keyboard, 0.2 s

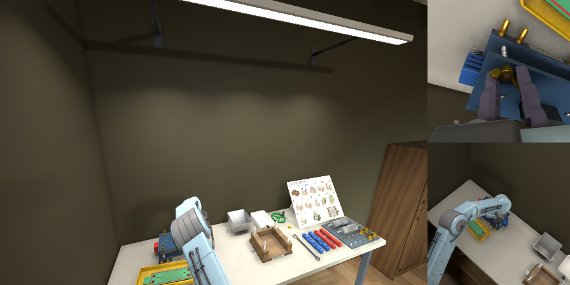R -113 678 665, 0 100 0, -61 0 -79, 19. Base. Camera 773, 0 21 98, 100 0 0

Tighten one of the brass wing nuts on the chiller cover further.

> e2 x7
